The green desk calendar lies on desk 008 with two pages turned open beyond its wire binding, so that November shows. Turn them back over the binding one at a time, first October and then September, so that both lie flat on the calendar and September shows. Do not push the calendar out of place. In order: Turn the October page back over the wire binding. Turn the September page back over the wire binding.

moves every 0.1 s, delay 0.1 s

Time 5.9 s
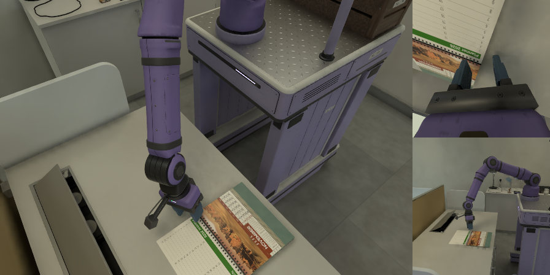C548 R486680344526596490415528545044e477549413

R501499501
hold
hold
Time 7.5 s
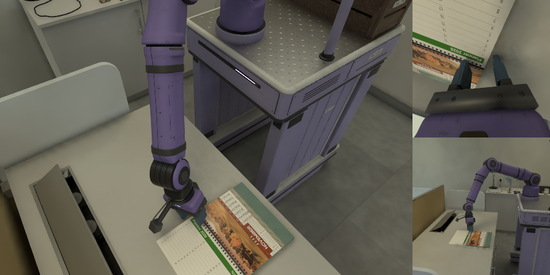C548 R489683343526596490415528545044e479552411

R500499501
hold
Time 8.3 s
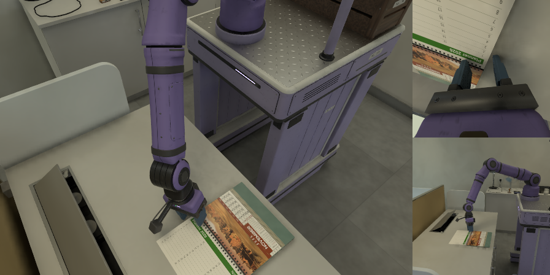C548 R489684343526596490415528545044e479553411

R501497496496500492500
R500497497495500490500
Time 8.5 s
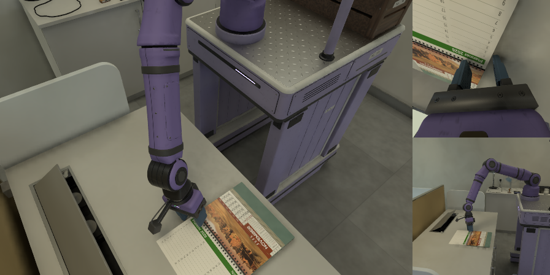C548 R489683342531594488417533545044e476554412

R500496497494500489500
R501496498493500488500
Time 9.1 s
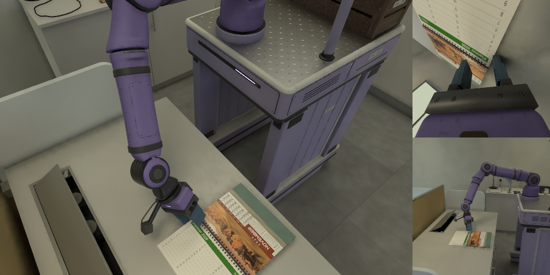C548 R489680340555579475430561538044e455564423

R498491498491500484500
R498492498491500484500
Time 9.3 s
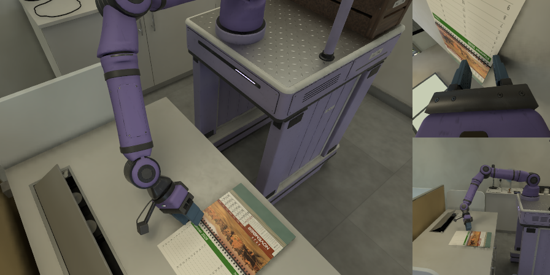C548 R488679340565570470438571533044e447571429

R498493496492500486500
R498493496494501489500
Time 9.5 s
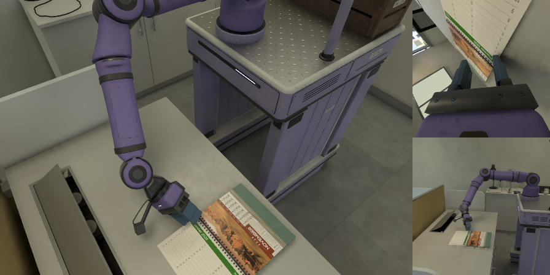C548 R488678339571562467445578529044e441578434

R499495497496501493500
R500497499498500497500
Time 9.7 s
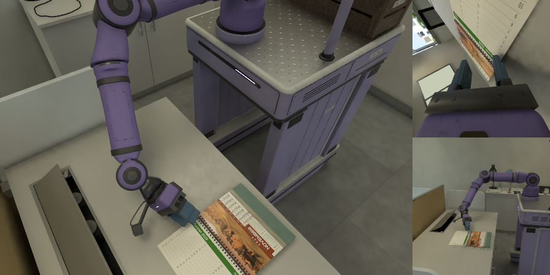C548 R487676338576553463454585526044e438584437

hold
R501499501
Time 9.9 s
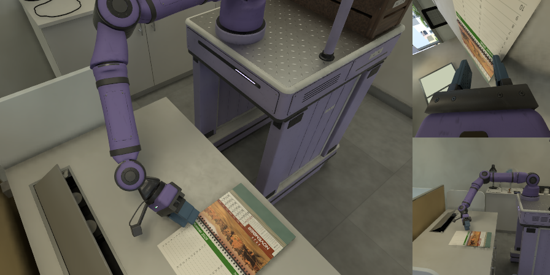C548 R487676337577552463455586524044e437586438

hold
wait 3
R502499500
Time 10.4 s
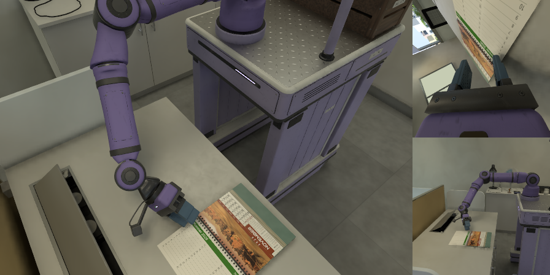C548 R487676338577552463455586525044e437586438

hold
hold
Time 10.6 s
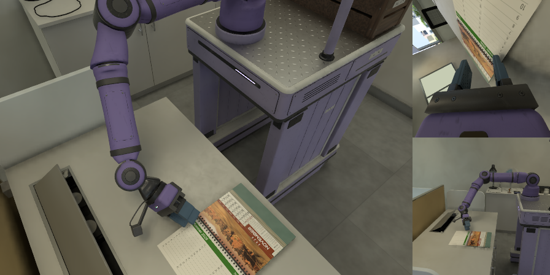C548 R487676338577552463455586525044e437586438

hold
R501501503503499506500
R501503505507498513500
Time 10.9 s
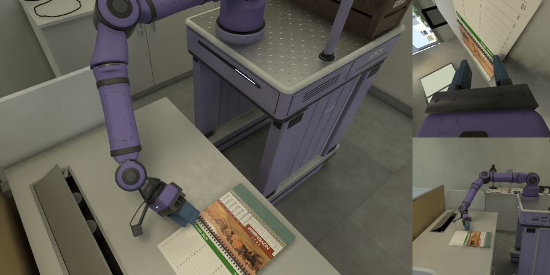C548 R487676338577552463455586525044e437586438

R501503505508498515500
R500504505508499515500
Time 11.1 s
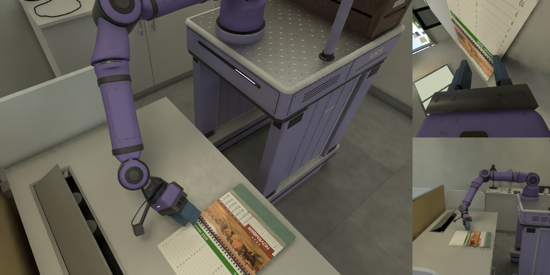C548 R487677338573560467447580528044e441580434

R501505505508499515500
R501504504508499516500
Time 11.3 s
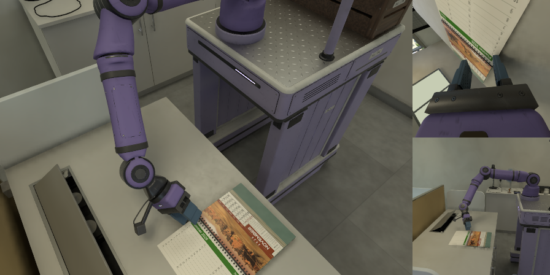C548 R487678340565570471438572532044e445573430

R501504504508499516500
R501505505508499515500
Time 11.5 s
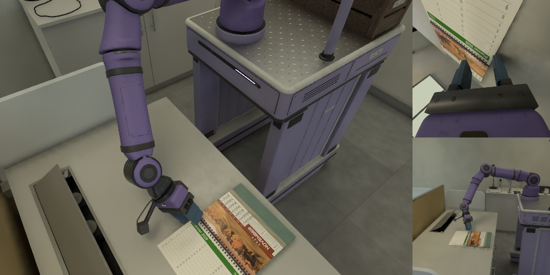C548 R487679340559576475432564535044e452566425

R501506504507499515500
R502506502507500515500
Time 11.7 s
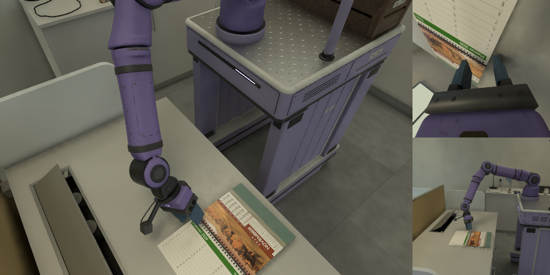C548 R488681341548586481423551538044e460560420

R504505500507500514500
R504505500506500512500
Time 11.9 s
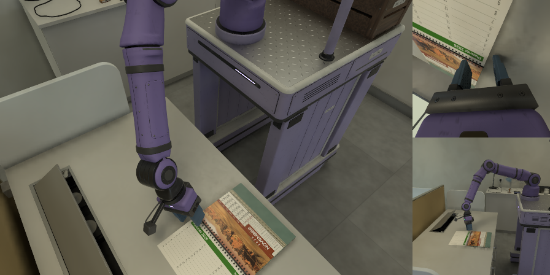C548 R488682342538592486418540541044e468557416

R502503500503500508500
R501501500501500503500
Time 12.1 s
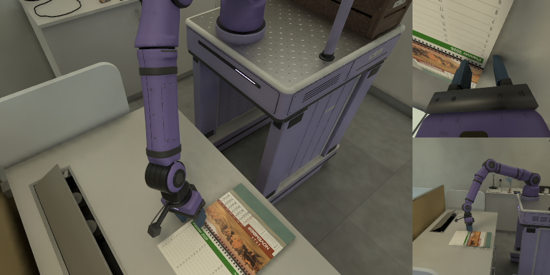C548 R489683341529595490415530542044e477555411

hold
R501499500
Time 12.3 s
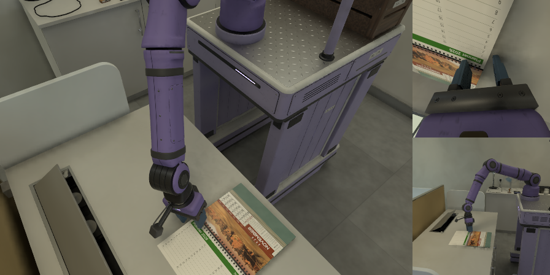C548 R489684341526596491414528543044e479554410

R501499500500500500500
hold
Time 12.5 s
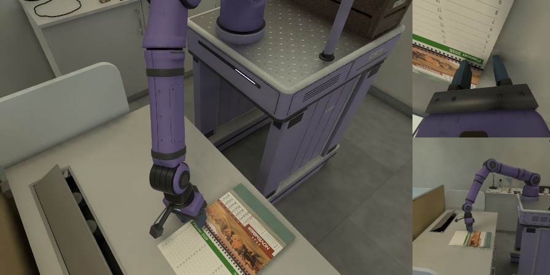C548 R489684341526596491414527543044e479554410

R501499501
R502499499499500497500
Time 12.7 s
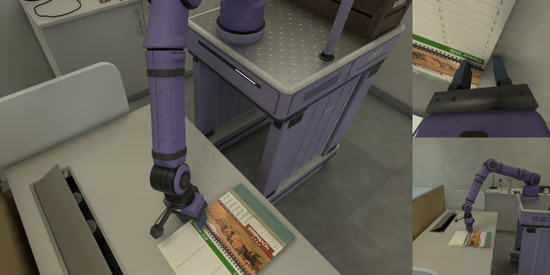C548 R489684341526596491414527543044e479554410

R503498497497500494500
R502498496496500492500
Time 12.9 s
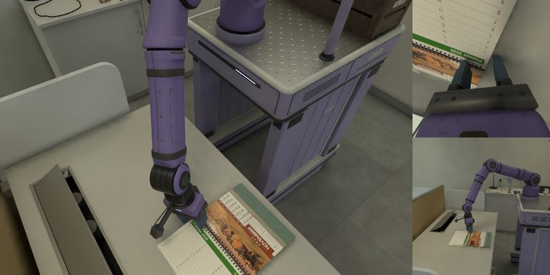C548 R489684341528596491414529543044e478555411

R502497497495500490500
R501497497494500489500
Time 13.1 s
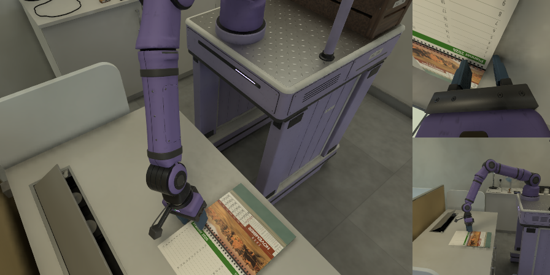C548 R490683340533594488416535542044e474556412

R501496498494500488500
R501495498493499486500
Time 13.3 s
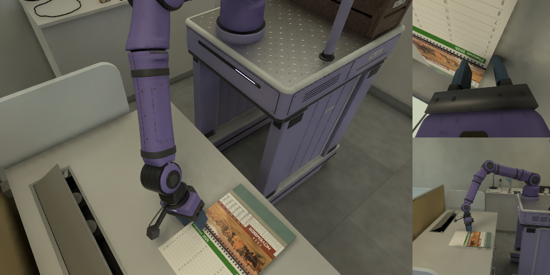C548 R490682339540590484419543540044e467559415

R500493497492500485500
R499492498492500485500
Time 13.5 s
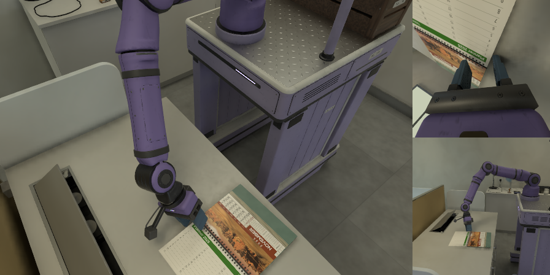C548 R490682338549585480424553537044e460563419

R499492498492500484500
R498492498492500483500
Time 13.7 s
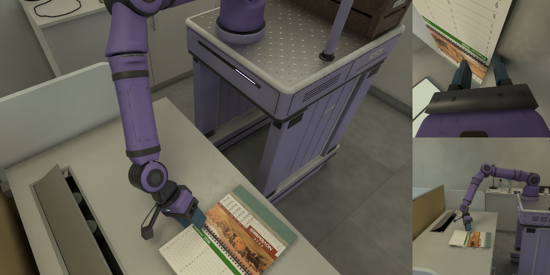C548 R489680338558577475430563534044e452569424

R498491497492500483500
R498492496492500485500
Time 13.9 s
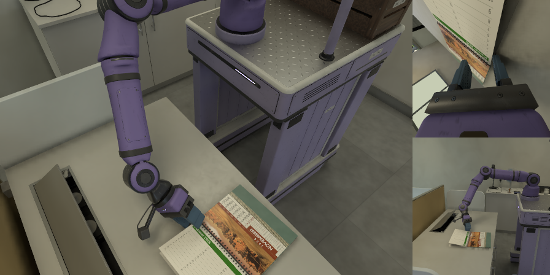C548 R489679337567568471439573530044e446575429

R499493496493500488500
R499495498496500493500
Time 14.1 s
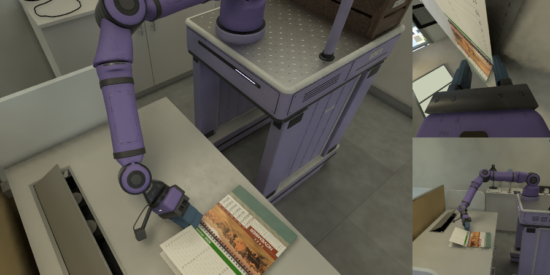C548 R488677336575558467448582526044e442582433

R500497499
R501499500500500499500
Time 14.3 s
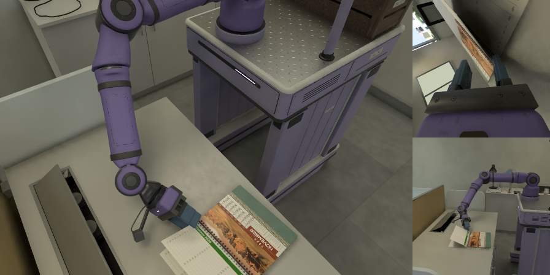C548 R488676335578552466453585523044e440586435

hold
hold
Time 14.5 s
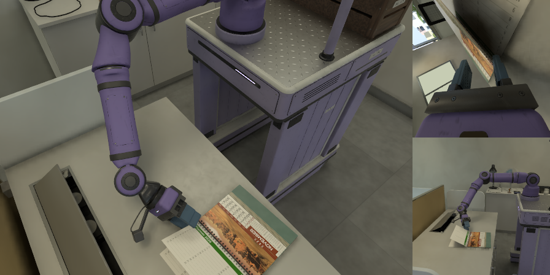C548 R488676335579552466454586523044e440587435

hold
R500493501496499507500
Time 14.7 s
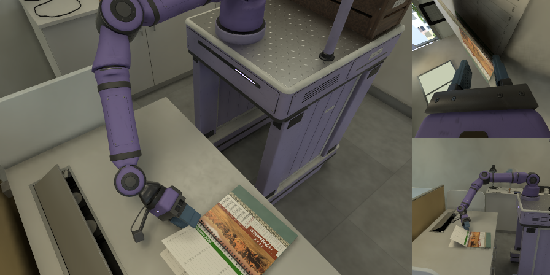C548 R488676335579551466454586523044e440587435

R500487501492498513496
R501485501490497515500
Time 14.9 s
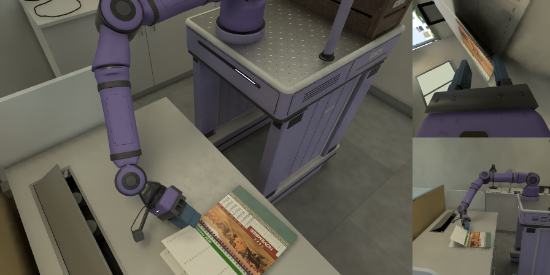C548 R488675335577554465450584520044e440585435

R502487502489496515494
R503486504489495514500
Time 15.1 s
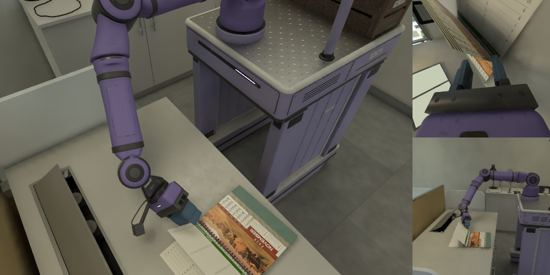C548 R488673335572558463443581515040e439579436

R504485506489495513493
R505486508489494513500
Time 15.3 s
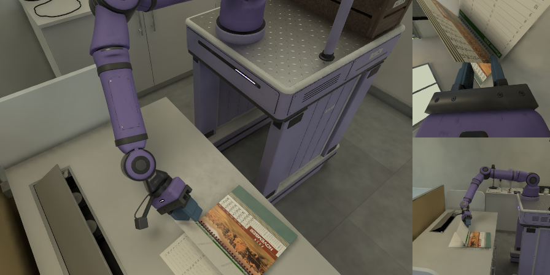C548 R488669336566564459432573504035e439573437

R506487509489494513496
R508490510490493513500
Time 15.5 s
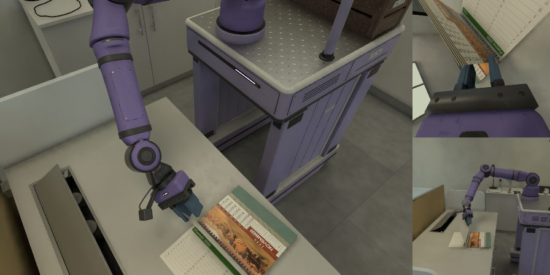C548 R489666338561566456425566495028e438569439

R508493511490492513496
R508495511490492513500
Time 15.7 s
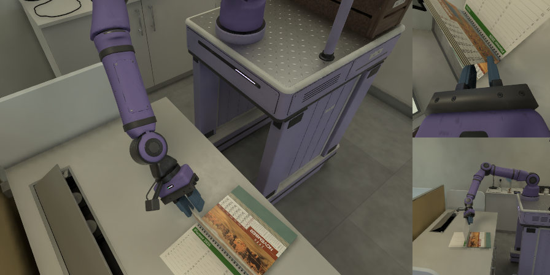C548 R491664340557568454419557486024e438565440

R508496510491491512500
R507497509491491513500
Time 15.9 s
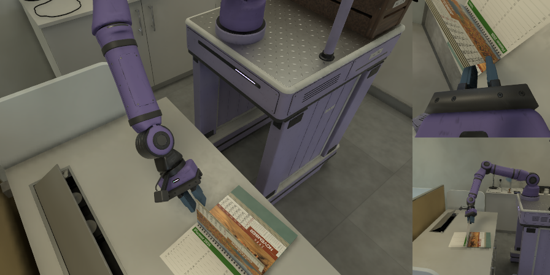C548 R492663342553570452415548477020e438561441

R504498508491491513500
R503500506491490513500
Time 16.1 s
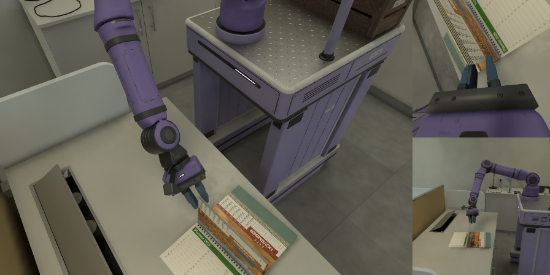C548 R494663344549572451413537468020e439559441

R501501505491490513500
R502502505492491512500
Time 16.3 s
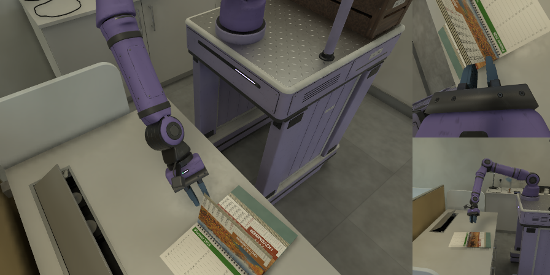C548 R494663345546573449413526459020e440556441

R502502505492491512500
R505502506492490513500
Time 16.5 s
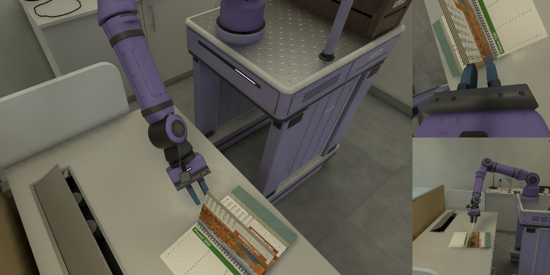C548 R494664346542574447414515451020e441555440

R506503506492490514505
R509503507492490514500
